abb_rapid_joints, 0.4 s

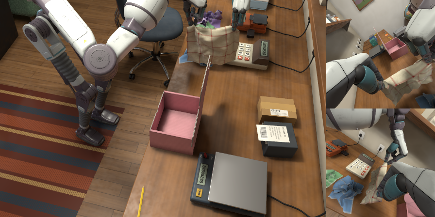R joints 80 22 -59 119 32 -103 60, 642 72 1016, -1 -1 -100, 98 18 -1, 0, tips 21 49 154, 25 66 155, 9 56 79. L joints 81 27 -37 81 77 -87 -38, 817 112 1022, 0 0 -100, -27 96 0, 0, tips 20 -47 153, 25 -66 155, 9 -56 79. Torso joints 475. Base. Camera 1004 -1024 1743, -28 60 -75, 91 42 0
T_ROB_R: MoveAbsJ [80.1,21.6,-59.3,118.7,32.4,-102.8,59.8], vmax, fine, tool0;
T_ROB_R: g_MoveTo 0.0;
T_ROB_R: Set_thumb [20.5,48.8,153.8];
T_ROB_R: Set_index [24.8,65.6,155.4];
T_ROB_R: Set_middle [8.7,55.7,78.9];
T_ROB_L: MoveAbsJ [80.8,27.5,-37.3,81.2,76.5,-87.5,-38.3], vmax, fine, tool0;
T_ROB_L: g_MoveTo 0.0;
T_ROB_L: Set_thumb [20.2,-47.1,153.2];
T_ROB_L: Set_index [24.8,-65.8,155.4];
T_ROB_L: Set_middle [8.5,-56.0,78.8];
Set_torso [475.4];
Set_base [0.0,0.0,0.0];

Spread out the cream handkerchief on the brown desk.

T_ROB_R: MoveAbsJ [80.4,20.5,-59.4,118.4,32.3,-103.5,60.1], vmax, fine, tool0;
T_ROB_R: g_MoveTo 0.5;
T_ROB_R: Set_thumb [23.8,72.2,144.8];
T_ROB_R: Set_index [29.6,40.5,144.6];
T_ROB_L: MoveAbsJ [80.8,28.1,-37.0,81.6,76.8,-88.2,-37.7], vmax, fine, tool0;
T_ROB_L: g_MoveTo 0.1;
T_ROB_L: Set_thumb [22.1,-59.8,149.2];
T_ROB_L: Set_index [26.6,-51.8,150.6];
T_ROB_L: Set_middle [8.5,-56.1,78.8];
Set_base [0.0,-0.1,0.0];
